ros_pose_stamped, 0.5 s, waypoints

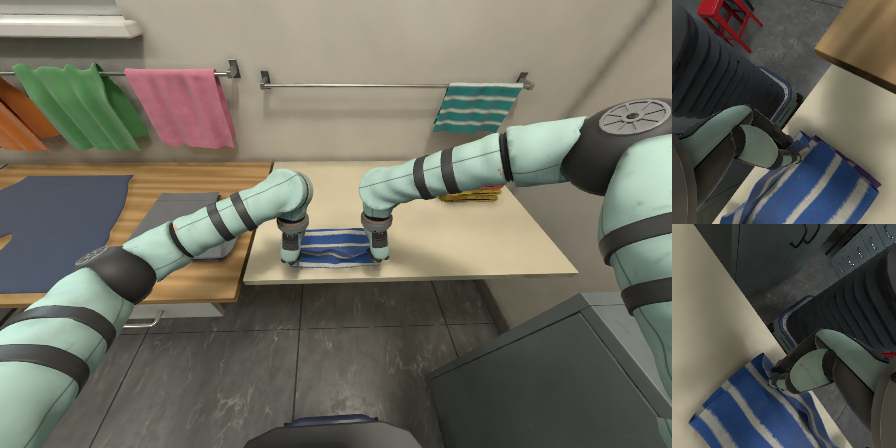R 532 -121 798, 46 7 -89, -88 -12 -46, 0, tips 13 30 106, 17 41 105, 6 41 107. L 534 76 798, 47 -7 -88, 87 -13 47, 0, tips 13 -29 106, 19 -40 105, 4 -40 105. Base. Head -3 34. Camera 205 -5 1271, 67 -4 -75, -5 -100 1
right_pose: {position: {x: 0.5322, y: -0.1209, z: 0.7984}, orientation: {x: -0.732, y: 0.637, z: -0.157, w: 0.181}}
right_gripper: {position: 0.0000}
right_thumb: {thumb_x: 0.0125, thumb_y: 0.0296, thumb_z: 0.1056}
right_index: {index_x: 0.0173, index_y: 0.0408, index_z: 0.1050}
right_middle: {middle_x: 0.0059, middle_y: 0.0409, middle_z: 0.1066}
left_pose: {position: {x: 0.5343, y: 0.0765, z: 0.7982}, orientation: {x: 0.734, y: 0.634, z: 0.159, w: 0.183}}
left_gripper: {position: 0.0000}
left_thumb: {thumb_x: 0.0134, thumb_y: -0.0290, thumb_z: 0.1057}
left_index: {index_x: 0.0189, index_y: -0.0401, index_z: 0.1049}
left_middle: {middle_x: 0.0039, middle_y: -0.0398, middle_z: 0.1051}
base: {forward: 0.0000, left: 0.0000, turn_left: 0.000}
head: {pan: -0.050, tilt: 0.601}

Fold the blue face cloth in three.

right_pose: {position: {x: 0.5320, y: -0.1208, z: 0.7985}, orientation: {x: -0.733, y: 0.637, z: -0.157, w: 0.181}}
right_thumb: {thumb_x: 0.0153, thumb_y: 0.0537, thumb_z: 0.0956}
right_index: {index_x: 0.0163, index_y: 0.0270, index_z: 0.0991}
right_middle: {middle_x: 0.0043, middle_y: 0.0320, middle_z: 0.1018}
left_pose: {position: {x: 0.5341, y: 0.0765, z: 0.7983}, orientation: {x: 0.734, y: 0.635, z: 0.159, w: 0.183}}
left_thumb: {thumb_x: 0.0150, thumb_y: -0.0540, thumb_z: 0.0960}
left_index: {index_x: 0.0154, index_y: -0.0269, index_z: 0.0989}
left_middle: {middle_x: 0.0040, middle_y: -0.0351, middle_z: 0.1021}
base: {forward: 0.0097, left: 0.0000, turn_left: 0.000}
